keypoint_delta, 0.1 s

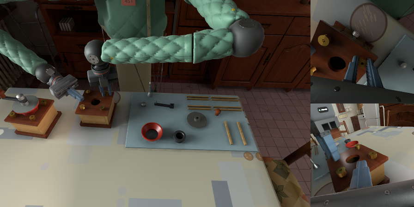R -306 605 553, 82 19 -53, -54 0 -84, 0. L -197 600 585, 0 100 0, 95 0 30, 19. Base. Camera 716, 2 75 66, 100 -3 0

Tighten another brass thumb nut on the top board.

R498507499501507506496508498 L500500501491501484509501516 B500500500
